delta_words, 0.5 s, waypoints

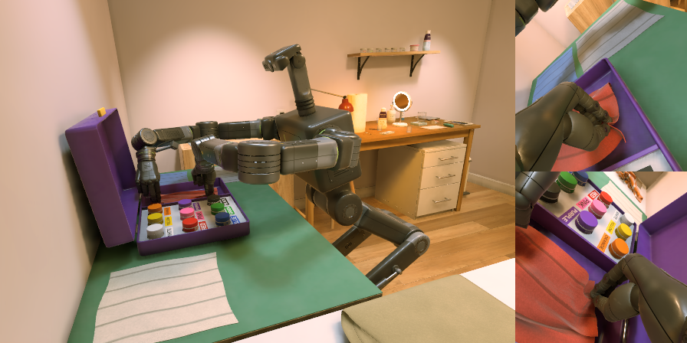R -369 406 977, 0 100 -2, 31 -2 -95, 0, tips 15 40 122, 23 44 124, 6 42 122, -10 43 56, -22 42 51. L -190 406 1024, -1 100 1, 31 1 -95, 0, tips 16 -39 122, 24 -48 125, 5 -37 119, -10 -42 56, -22 -42 51. Base. Camera 440, -1 31 95, 100 4 0

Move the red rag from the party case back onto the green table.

R left 1 up 6 tipaway 0t504528486i496489493m499492493r500500500l501500500 L up 7 away 1 tipaway 0t504472486i494517491m499505496r499500500l500500500 B500500500
